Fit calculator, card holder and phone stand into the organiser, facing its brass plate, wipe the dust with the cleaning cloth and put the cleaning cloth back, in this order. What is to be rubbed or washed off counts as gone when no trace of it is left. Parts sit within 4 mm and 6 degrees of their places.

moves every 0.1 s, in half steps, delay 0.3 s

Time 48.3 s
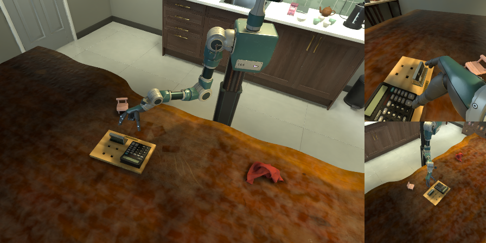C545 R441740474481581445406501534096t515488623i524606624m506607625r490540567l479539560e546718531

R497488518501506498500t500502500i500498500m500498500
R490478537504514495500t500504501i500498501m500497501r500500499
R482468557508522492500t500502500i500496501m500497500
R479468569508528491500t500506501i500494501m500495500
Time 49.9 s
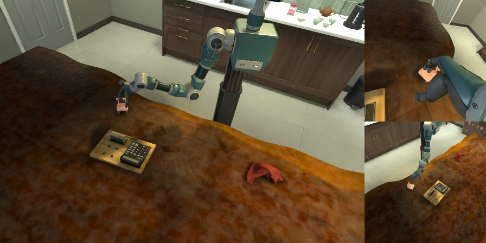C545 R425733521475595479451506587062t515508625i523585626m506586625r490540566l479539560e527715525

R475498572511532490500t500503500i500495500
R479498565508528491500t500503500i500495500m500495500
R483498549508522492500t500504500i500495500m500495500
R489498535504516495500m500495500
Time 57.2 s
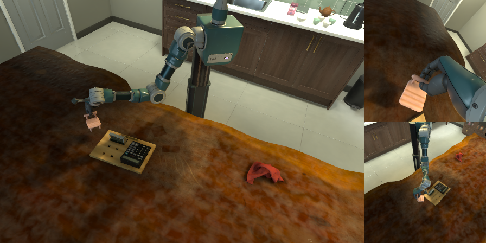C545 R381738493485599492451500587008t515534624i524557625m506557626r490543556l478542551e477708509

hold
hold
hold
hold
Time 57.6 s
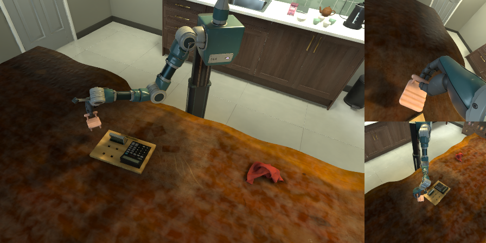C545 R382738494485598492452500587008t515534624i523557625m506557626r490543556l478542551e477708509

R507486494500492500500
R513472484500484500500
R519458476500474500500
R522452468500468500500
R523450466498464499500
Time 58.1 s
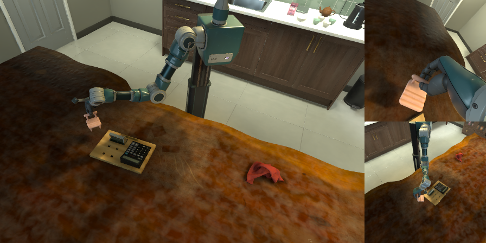C545 R382736493485599491449500586008t515534624i523557625m506557626r490543556l478542551e478708510

R523454466498462499500
R522462468500460500500
R521470468500460500500
R519478471498460499500t502512496m499493496
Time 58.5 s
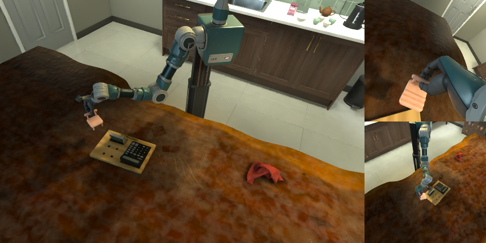C545 R386727486488598488431500572008t515534624i523557625m506557626r490543556l478542551e479709512

R518486473498460499500e498502525
R517492475498460499500
R517496477500460500500m500495498
R517498477498462499500
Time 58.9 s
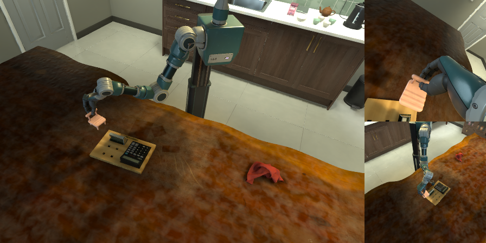C545 R390722479492599485413500550008t516534624i523557625m506556625r490543556l478542551e480710516

R517500477498462499500
R517500477498460499500
R517500475500460500500
R517498477499460502500
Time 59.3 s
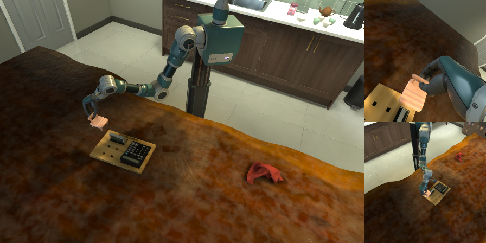C545 R393721474496598483403501525008t516534624i523557625m506556625r490543556l478542551e480711520

R517498477497462501500
R517498477498462499500
R517498475498460499500
R516500474498460499500
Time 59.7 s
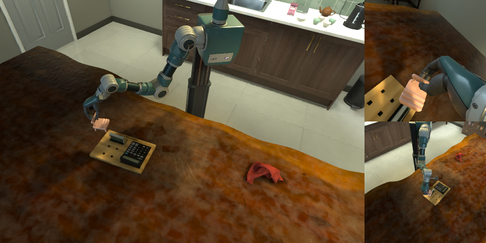C545 R396721469501599483400500497008t516534624i524557625m506556625r490543556l478542551e479711525

R517500477500460500500
R517498477500462500500
R517498477498462499500t500512497e474486515
R517500477498460499500
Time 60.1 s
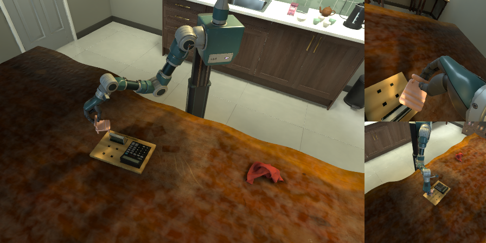C545 R399721464505598483404501473008t516534624i524557625m506556625r490543556l478542551e478710527

R517500477500460500500
R516498474498460499500
R516500474498462499500
R518510473498462499500
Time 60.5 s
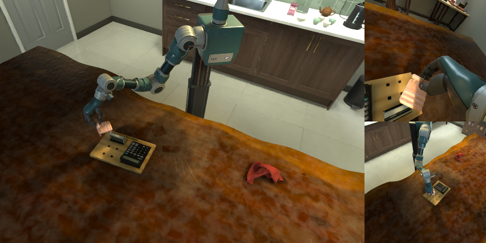C545 R402721458511598485417501444008t515534625i523557625m506556625r490543556l478542551e472707531

R522522470500462500500
R523538466500460500500
R522552464500460500500
R523566462498464499500
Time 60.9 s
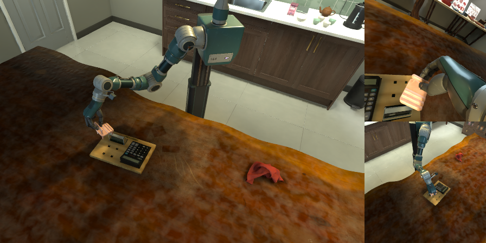C545 R406723452515598488435501424008t515534625i523557625m506556625r490543556l478542551e468705530

R524570465498468499500
R521560472498476499500
R514544482499484502500
R508522491499492502500
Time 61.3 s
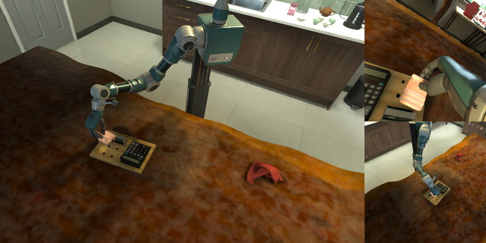C545 R410734445517598493457501410008t515534625i523557625m506556625r490543556l478542551e467704527

hold
hold
hold
hold
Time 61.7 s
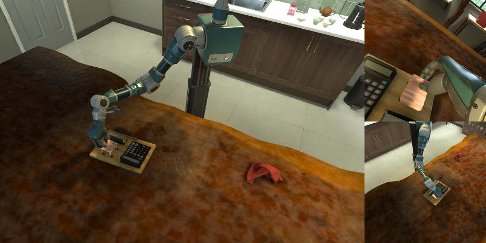C545 R412742441518598494467501406008t515534625i523557625m506556625r490543556l478542551e467704525

hold
hold
R504498502
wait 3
R502502501503500499500
R501504498504498495500
R500508496507498494500
R498508495507498494500
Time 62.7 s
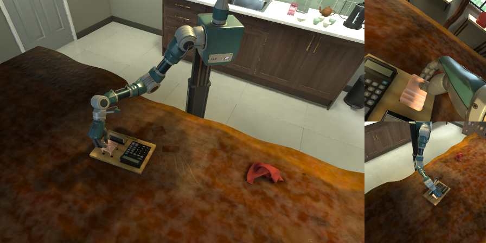C545 R412742441518598494467500406008t515534625i523557625m506556625r490543556l478542551e467704525

R500508496506498496500
R501508498
R502510501
R502510501
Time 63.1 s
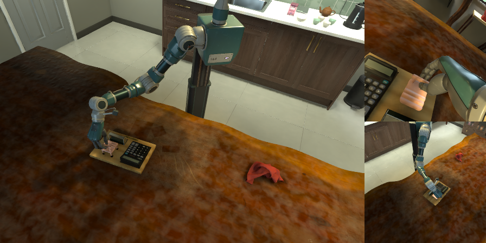C545 R412744440522598499468506405008t515534625i523557625m506556625r490543556l478542551e464702522

R504512502
R504510502
R502508501
hold
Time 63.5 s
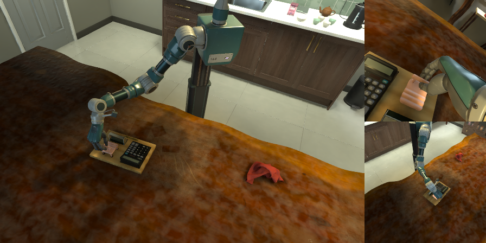C545 R412746440522597500469507405008t515534625i523557625m506556625r490543556l478542551e465702522

R501498503
hold
hold
hold
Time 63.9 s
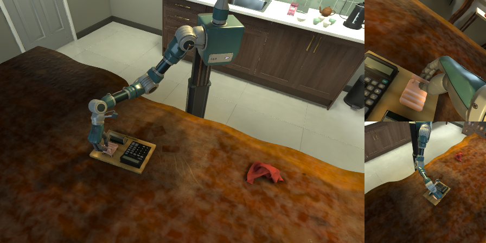C545 R412747440522598500469507405008t515534625i523557625m506556625r490543556l478542551e465702522

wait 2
Rt500509497i500496499m500497499
Rt500503500i500499500m500499500
Rt500499500i500501500m500501500
Rt500499500i499501500m500501500
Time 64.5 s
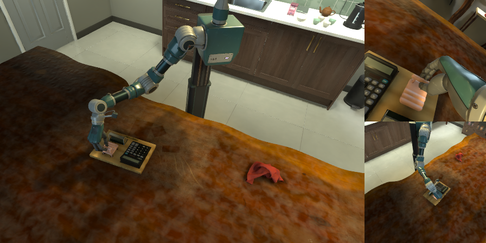C545 R412747440522598500469507405008t515534625i524557626m506557625r490543556l478542551e465702522

Rt500498500i500502500m500502500
Rt500498500i500503500m500503500
R504498502t500495500i500506500m500507500r500499502l500499501
Rt500492500i500510500m500510500r500498504
Rt500494500r500496505l501498505
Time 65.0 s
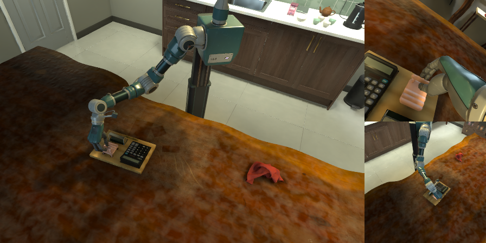C545 R412748440522598500468507405014t515531625i524560626m506559626r490543556l478542551e465702522

Rr500499506l500500504
Rr500500504l500499503
Rr500501503l500500502
Rr500500502
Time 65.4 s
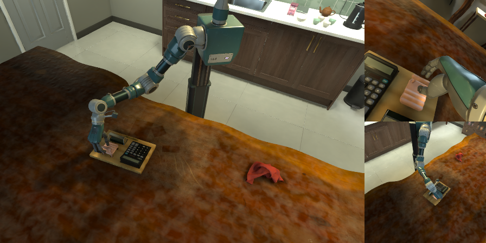C545 R412747440522598500468507405030t515524625i524569626m506569626r490540560l478540555e465702522

Rr500500502l501500502
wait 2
R499478502l500500501
R499460502499500502500t500503499i500499499m500499499
R512454507500502509500i500497500m500498500
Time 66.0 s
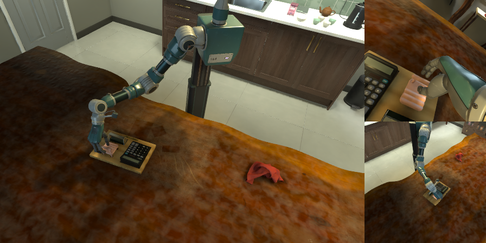C545 R412747440522598500469507405031t515523625i524570626m506569626r490541565l479539558e465702522

R530466515501506518500t500505500i500497500m500497500
R548482521502510525500t500504500i500496500m500496500
R556496522503512529500t500504499i500498499m500498499
R558504521502514531500t500502500i500498500m500498500
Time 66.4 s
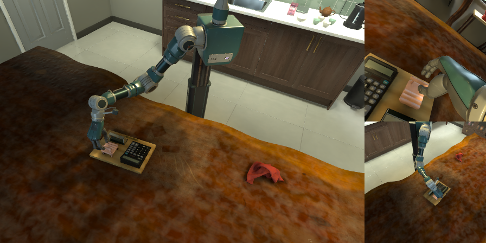C545 R414740441516599500466505406025t515527624i524567626m506567625r490541566l478539559e466703526

R557504520502514531500t500504500i500496500m500496500
R557506520502512531500
R555508519502512531500t500504500i500495500m500495500
R550520521503512529500t500504500i500496500m500495500e560518533
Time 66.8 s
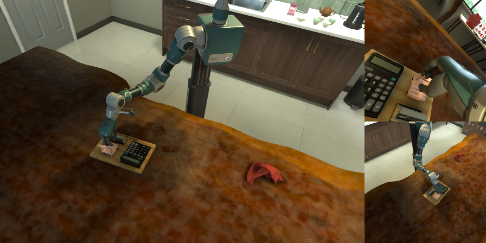C545 R424740446495600501457499410017t515531624i524564625m506563625r490541566l478539559e478710536

R540534519501512527500t499504500i500496500m500495500e541508535
R525550517501508522500t499504500i500495500m500495500e518498538
R515558515501506518500t500504500i500495500m500495500e501492533
R510556513501506513500t500504500i500495500m500495500e492490525
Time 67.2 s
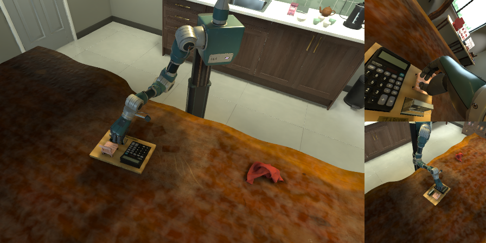C545 R433744450474597504451491414006t515536624i524558625m506557625r490541566l478539559e490713543

R507544509500504511500t500504500i500495500e488492517
R505524504t500503499i500498499m500498499e491494507
R504508502501500503500t501508497i499496498m499496498r500500498l500500498
Rt501512496i498495498m499494497r500500497l501500497
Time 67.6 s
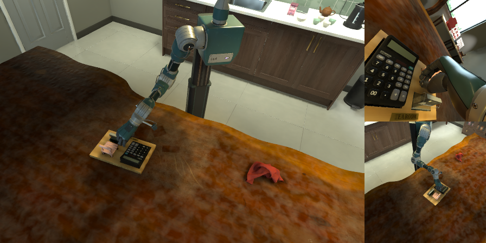C545 R434754452465594506448486415000t515540624i524553626m506552625r490541566l478539559e490712548

Rt500504499i499498500m500497499r500500497
Rr500500497l501501498
Rr500500497l500500498
Ri500498499m500498499r500501498l500500498
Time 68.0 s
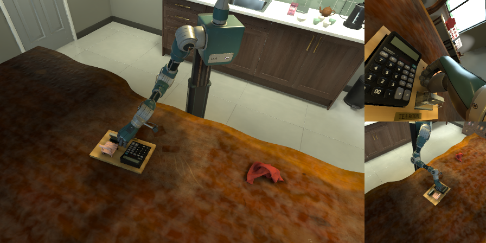C545 R434756453464593507449486415000t515543624i523551625m506550625r490541563l479540557e490712549

R500498500l500500499
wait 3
R502502501
R502506501
R502510501e491498500
R502512501e488496502
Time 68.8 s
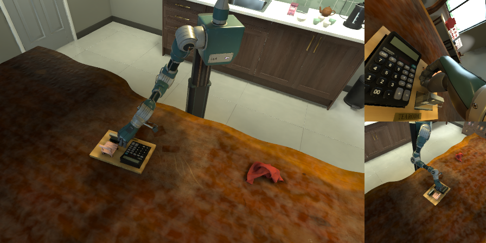C545 R434756453464593507449486415000t515542624i524551625m507551625r490541560l479540554e489712549

R501512503e488496502
R501512503e493496501
R501510503e493498501
R502510501e492498499
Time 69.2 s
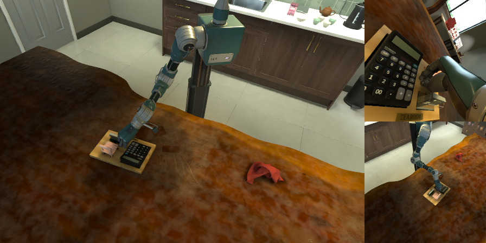C545 R434758453464593507449486415000t515542624i524551625m507551625r490541560l479540554e488711549

R502512501e492498499
R504510500e496498498
R509504500
R512500497
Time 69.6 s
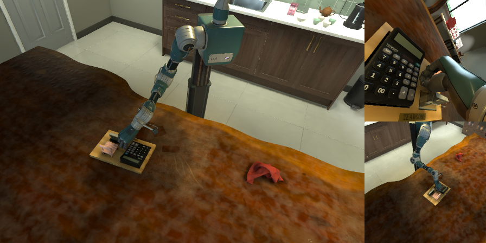C545 R434760453464593507449486415000t515542624i524551625m507551625r490541560l479540554e487711549

R514498497
R510498498
hold
R500500500
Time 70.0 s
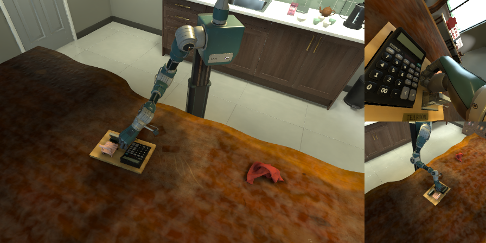C545 R435761452464593506449486415000t515542624i524551625m507551625r490541560l479540554e488711549

R497500503
R496500505
hold
hold
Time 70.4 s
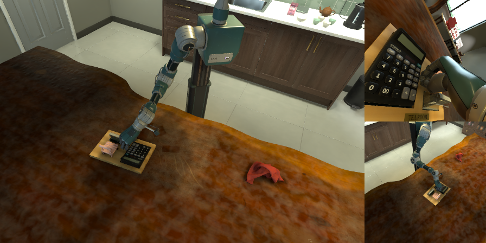C545 R436761452464593507449486415000t515542624i524551625m507551625r490541560l479540554e488711549

R500498500
hold
R502494501
R502478501
R501458503
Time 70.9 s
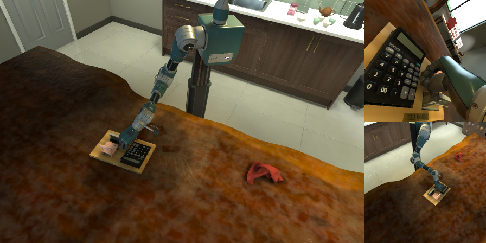C545 R435761452464593507449486415000t515542624i524551625m507551625r490541560l479540554e488711549

R499442502
R501434503l500500501
R502428501t500501500i499500500m499500500r500500502l500500502
R502422501t500498500i500503500m500503500l500499504
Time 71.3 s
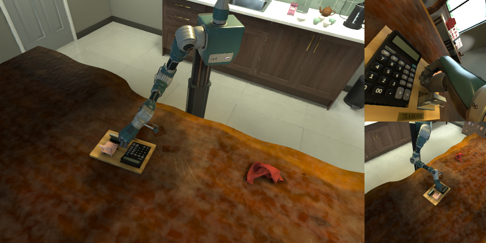C545 R435754453464593506449486415000t515542624i524551625m507551625r490541560l479540554e486710550

R499414502t500491500i501510501m500510500l500499504e465486496
R499404502t500496500i500504500m500504500r500500502e460486491
R499398502500502500500t500493500i500506500m500507500e459486484
R502400501t500497500i500502499m500503500r499500502
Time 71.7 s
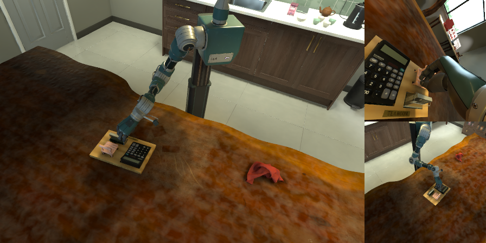C545 R435739453464593506449486415001t515539624i524555625m506555625r490541562l478539558e481708551

R500408500t500492500i500508500m500508500
R499422502t500497500i500503500m500503500r500500502
R501442503t500493500i500507500m500507500r500499501
R502460501t500490500i500510500m500510500r500499501
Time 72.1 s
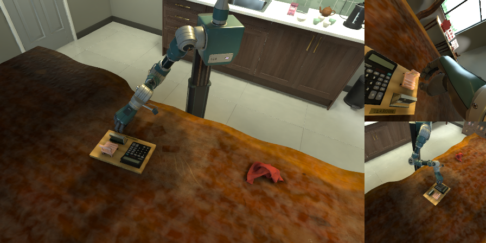C545 R435719453464593506448485416014t515532624i524561625m506562625r490541564l478539559e474705547

R502480501t500485500i500515500m500515500
Rt500488500i500512500
hold
Rm500502500
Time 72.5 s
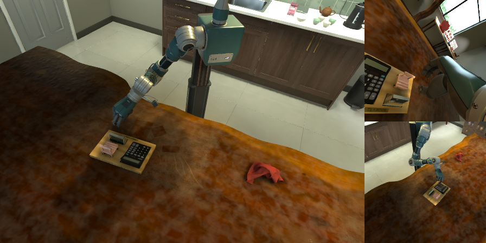C545 R435710453464593506448485416038t515521624i524574625m506574625r490540566l478539559e470704544

hold
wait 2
R499506502503498499500
R492518503506494496500e488488508
R484532506510490491500e478482515
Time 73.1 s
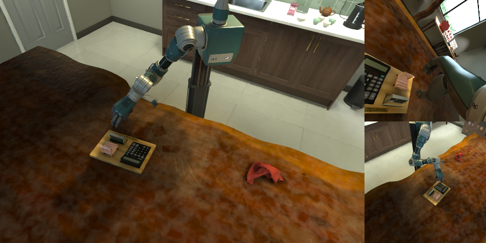C545 R435710453464593506448486416051t515514624i524580625m506580625r490540566l478539559e470704544

R476546511514486488500e474476519
R467558516516482483500e470470524
R459564524516482479500e464462528
R452562531515482476500e461456531
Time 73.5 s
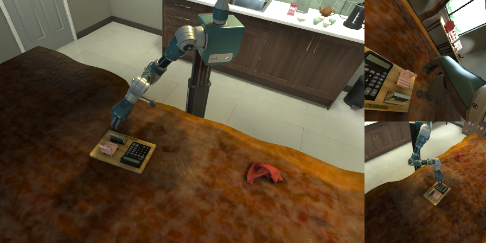C545 R432716454468594510453494412051t515514624i524580625m506580625r490540566l478539559e467701547

R445556537509484474500e459452530
R437546540503488473500e458448527
R430534542499494473500e457444525
R424518539493498475500e458442521
